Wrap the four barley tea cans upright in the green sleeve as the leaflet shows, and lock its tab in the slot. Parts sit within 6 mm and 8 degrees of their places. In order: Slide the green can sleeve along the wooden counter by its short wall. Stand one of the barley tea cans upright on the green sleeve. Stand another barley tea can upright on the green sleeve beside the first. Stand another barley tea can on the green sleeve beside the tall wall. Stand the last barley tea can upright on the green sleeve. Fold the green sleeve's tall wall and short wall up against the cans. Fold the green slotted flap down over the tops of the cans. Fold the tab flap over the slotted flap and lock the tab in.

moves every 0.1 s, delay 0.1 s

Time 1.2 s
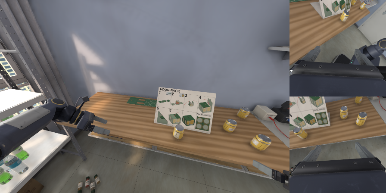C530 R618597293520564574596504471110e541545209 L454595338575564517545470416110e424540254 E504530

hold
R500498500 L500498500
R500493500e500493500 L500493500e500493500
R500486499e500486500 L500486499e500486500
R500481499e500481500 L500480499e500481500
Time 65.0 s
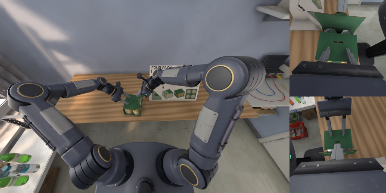C552 R488633354445583507512500599000e549537295 L472651356570571491488500401048e397568303 E500553

R498501499499500488500
R500501499499500491500 L501500499
R501501499500500495500
R501500499
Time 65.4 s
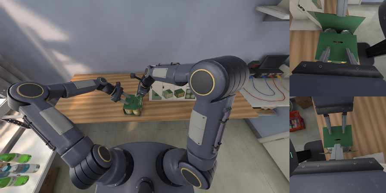C552 R487634354459591505512500599000e542537293 L472651356570571491488500401048e398569303 E500553

hold
hold
R502500499499500496500
R503501499499500492500
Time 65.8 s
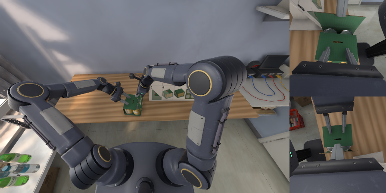C552 R487634354462592505512500599000e541537293 L472651356570571491487500401048e397569303 E500553

R503502499499500488500
R507503498499500487500
R517502497499500492500
R528501496500500499500
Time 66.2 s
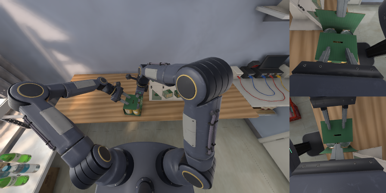C552 R491635354476597503512500599000e535538292 L472651356570571491487500401048e398569303 E500553

R533502495501500505500
R533505495501500510500
R531507495501500513500
R529508496502500514500
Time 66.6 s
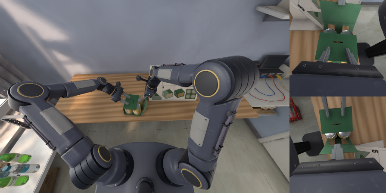C552 R504637352464593504512500599000e549536291 L472651356570571491487500401048e397569303 E500553

R528509496502500515500
R528511496502500515500
R527514496502500516500
R525516496502500516500
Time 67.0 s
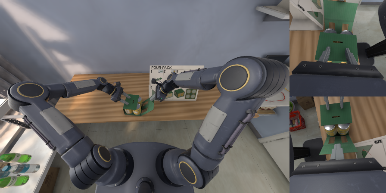C552 R515642351444583507512500599000e566538294 L472651356570571491487500401048e397569303 E500553

R524518496502500516500
R522520496502499516500
R519521497502499515500
R518523497502500514500
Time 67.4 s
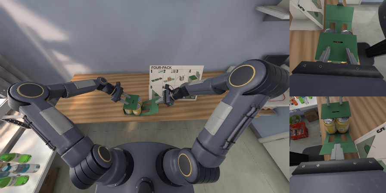C552 R525650350427568509512500599000e579547301 L472651356570571491487500401048e397569303 E500553

R517525497501500513500
R515527497501500511500
R511530498501500507500
R507531498e509527520
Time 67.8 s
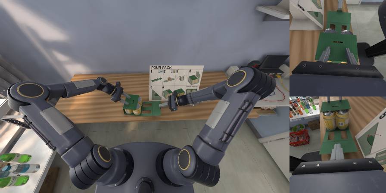C552 R531662349417555510512500599000e589560309 L471651356570571491487500401048e397568303 E500553

R504527498500500498500
R502521498499500494500
R500513499499500489500
R498507499498500484500
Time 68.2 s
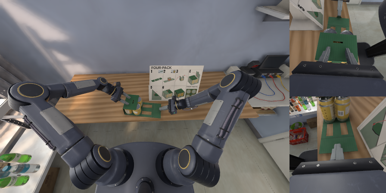C552 R532672349422561509512500599000e588564314 L472651356570571491487500401048e397569303 E500553

R497503499498500481500
R497503500498500481500
R497503499498500481500
R497503499498500481500
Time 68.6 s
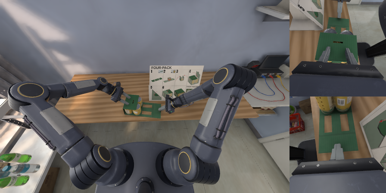C552 R531674349445583507512500599000e574555313 L472651356570571491487500401048e397569303 E500553

R497502499498500483500
R498502500498500487500
R498503499498500490500
R498504499499500493500
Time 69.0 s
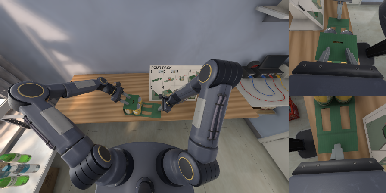C552 R530675349461592504512500599000e559551312 L472651356570571491488500401048e397569303 E500553

hold
R501500500
R506498499501500501500
R511497498501500503500
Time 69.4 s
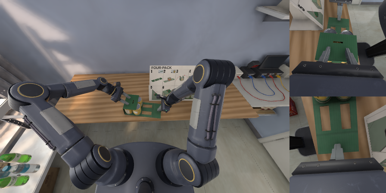C552 R531675349462592505512500599000e558550312 L472652356570571491488500401048e397569303 E500553

R513498497501499507500
R513499497501499509500
R512499498501500512500
R511498498501500516500
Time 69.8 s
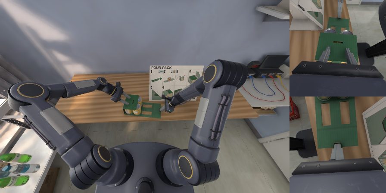C552 R536675348450587506511500599000e570553312 L472651356570571491488500401048e397569303 E500553

R510498498502500517500
R509497498502500516500
R507497498502500512500
R505498499502500509500
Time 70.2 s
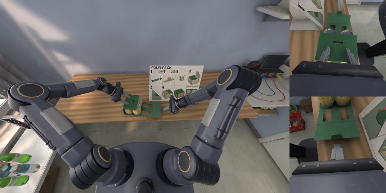C552 R539674348433574508511500599000e584559312 L472651356570571491487500401048e397569303 E500553

hold
hold
R500499499
hold
R499499499
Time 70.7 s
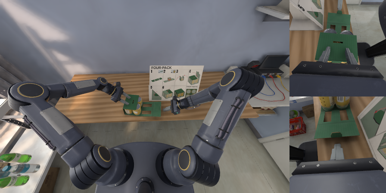C552 R540674348430571508511499599000e586560312 L472651356570571491488500401048e397569303 E500553

R490500500 L499500499
R481499501 L498500499
R479490501 L497500499
R482479501 L497500499
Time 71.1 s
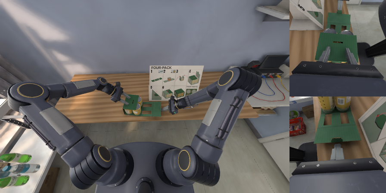C552 R533671349430571508511499599000e584559312 L471652356570571491487500401048e397569303 E500553

R485471501 L497500499
R486467501 L497500499
R484466501 L498500499
R481468501 L498500499
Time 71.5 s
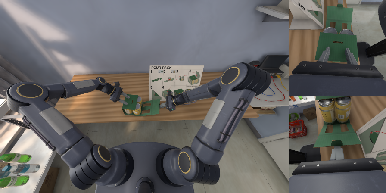C552 R527659350430571509512499599000e579550306 L470652356570571491487500401048e397569303 E500553

R477471502
R475473502
R473477502
R470479503
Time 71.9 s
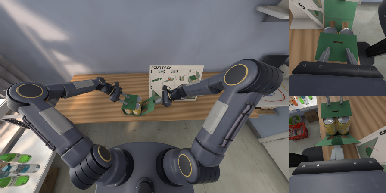C552 R517648351430571509512499599000e573544300 L469652356570571491487500401048e397569303 E500553

R468483503
R466486503
R467490503
R467492503
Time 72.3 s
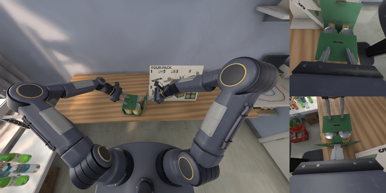C552 R503642352430571508511500599000e567542300 L469652356570571491488500401048e397569303 E500553

R473496503
R478498502
R481501501
R481503501
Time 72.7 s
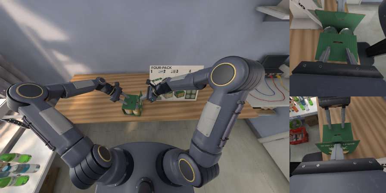C552 R492641354430571508511500599000e562543303 L469652356570571491488500401048e397569303 E500553

R482506501
R484509501
R487511500
R490511500
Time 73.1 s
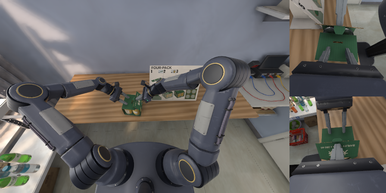C552 R485645355430571509511499599000e558546307 L469652356570571491488500401048e397569302 E500553

R494507500
hold
R500500499
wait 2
R500501499 L500500499
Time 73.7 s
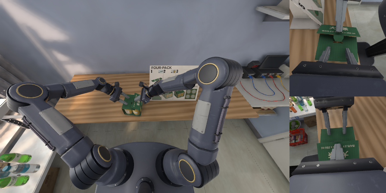C552 R484647355430571509511499599000e557547308 L469652356570571491488500401048e397569303 E500553

R499502499 L499500499
R499503499
R499503499 L501500499
R499503499 L503500499
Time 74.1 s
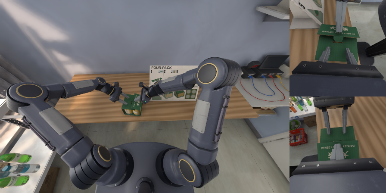C552 R483648355430571509511499599000e557548309 L469652356570571491488500401048e397569302 E500553

R499503499 L505500498
L506500498
R500502499 L505500498
R500504499
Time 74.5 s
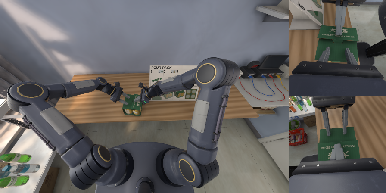C552 R483649355430571509511499599000e557548310 L471652356570571491488500401048e397569303 E500553

R499506499 L502500499
R500506499
R500504499
hold
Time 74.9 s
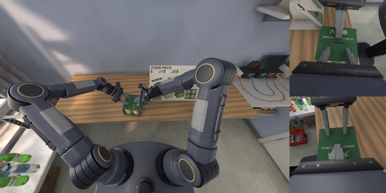C552 R483651355430571509511499599000e557550312 L471652356570571491488500401048e397569303 E500553

hold
hold
R501496499 L501495499
R502490498499500500540 L500489499500500500540e499498496
R505485498500500500540 L497484499500500500540
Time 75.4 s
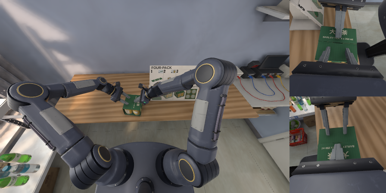C552 R483648355430571508511500599000e557548310 L471649356570571491487500401048e397568302 E500553

R510482498500500500540 L491482500500500500540
R519475497500500500540 L482475502500500500540
R528470496500500500540 L474469502500500500540
R534465495500500500540 L469465503500500500537
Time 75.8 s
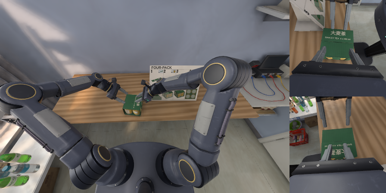C552 R492637354430571508512500599056e561542302 L462637357570571491488500401088e397563296 E500553

R533466495500500500540 L469466502
R526473496500500500540 L475473502
R518481497500500500532 L483481501
R509490499 L492491500
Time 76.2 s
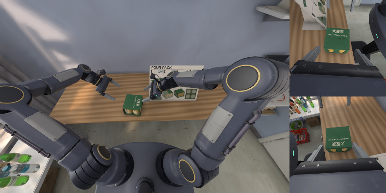C552 R501628353430571508512500599107e566537291 L453628358570571491488500401110e396559291 E500553

L498497500
hold
hold
hold
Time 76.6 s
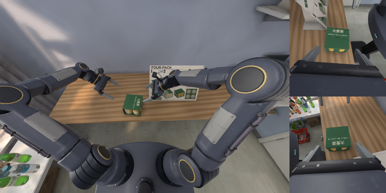C552 R502627353430571508512500599110e567537291 L452627358570571491488500401110e397559291 E500553

hold
hold
hold
hold
